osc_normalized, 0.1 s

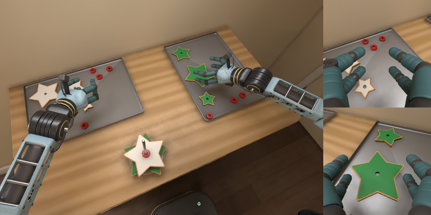R 648 -243 69, 79 35 -50, 40 -92 0, 90, tips 19 -53 131, 19 53 131, -19 54 131, -19 -53 131. L 686 231 133, 78 -37 -50, -42 -91 0, 36, tips 19 26 131, 19 -26 131, -19 -28 132, -19 29 131. Base. Camera 270 129 668, 41 -19 -89, -37 -93 4

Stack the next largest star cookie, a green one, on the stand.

[0.013, 0.008, -0.046, 0.000, 0.000, 0.000, -0.62, 0.000, 0.000, 0.000, 0.000, 0.000, 0.000, 0.000, 0.000, 0.000, 0.000, 0.000, 0.000, 0.000, 0.000, 0.000, 0.000, 0.000, 0.000, 0.36, 0.000, 0.000, 0.000, 0.000, 0.000, 0.000, 0.000, 0.000, 0.000, 0.000, 0.000, 0.000, 0.000, 0.000, 0.000]
